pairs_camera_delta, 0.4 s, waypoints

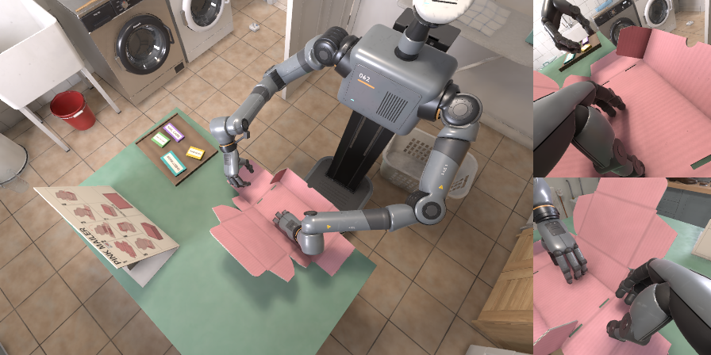R -71 -3 1119, 56 40 73, -33 91 -25, 36, tips 17 20 124, 26 73 124, 6 73 125, -15 73 121. L 100 185 1133, 9 30 95, 73 63 -27, 80, tips 17 2 123, 28 -95 125, 6 -95 124, -17 -95 121. Base. Camera 1124, -1 -42 -91

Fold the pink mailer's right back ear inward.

R: position x=-37 y=+24 z=+19 rotation rx=+10.7 ry=+6.9 rz=+12.1 thumb thumb_x=+0 thumb_y=+0 thumb_z=+0 index index_x=+0 index_y=+0 index_z=+0 middle middle_x=+0 middle_y=+0 middle_z=+0 ring ring_x=+0 ring_y=+0 ring_z=+0 | L: position x=+3 y=+6 z=+12 rotation rx=+0.3 ry=+0.8 rz=-0.1 grip=-15 thumb thumb_x=-2 thumb_y=-8 thumb_z=+1 index index_x=+0 index_y=+0 index_z=+0 middle middle_x=+0 middle_y=+5 middle_z=+2 ring ring_x=+0 ring_y=+0 ring_z=+0 | base forward=+0 left=+0 turn_left=+0.0
